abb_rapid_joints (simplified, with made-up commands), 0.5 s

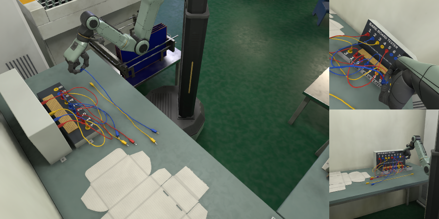R joints -38 17 123 3 -102 -6, 481 343 941, 4 -2 -100, 71 70 2, 0, tips 21 43 128, 25 69 131, 8 54 76, -14 52 67. Torso joints 595. Base. Camera 28 1259 1761, 1 -63 -78, -100 -2 0
MoveAbsJ [-37.7,16.9,123.4,2.6,-102.3,-6.4], v10, fine, tool0;
g_MoveTo 0.0;
Set_thumb [20.6,42.8,128.1];
Set_index [24.5,69.3,131.1];
Set_middle [8.1,53.8,75.9];
Set_ring [-13.5,51.9,67.0];
Set_torso [595.4];
Set_base [0.0,0.0,0.0];

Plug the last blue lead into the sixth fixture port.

MoveAbsJ [-20.4,24.1,98.4,30.7,-90.8,-6.5], v300, fine, tool0;
g_MoveTo 0.4;
Set_thumb [25.7,69.7,110.8];
Set_index [30.6,42.4,110.8];
Set_middle [8.1,53.8,76.0];
